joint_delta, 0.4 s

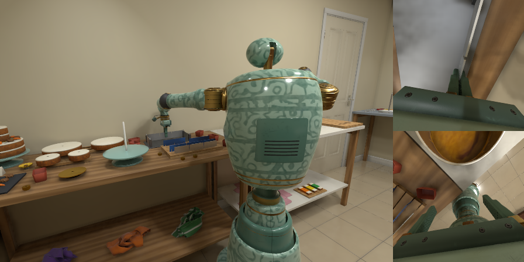R joints 121 12 -97 115 137 -95 128, 349 7 1030, 0 0 -100, 0 -100 0, 110. L joints 97 64 -104 51 127 -92 134, 505 605 888, 0 0 -100, 86 51 0, 3. Torso joints 293. Base. Camera -807 244 1222, 97 10 -22, 9 -100 -3

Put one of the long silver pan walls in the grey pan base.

R499499499498500500499500 L502493465491514529482497 B500500500
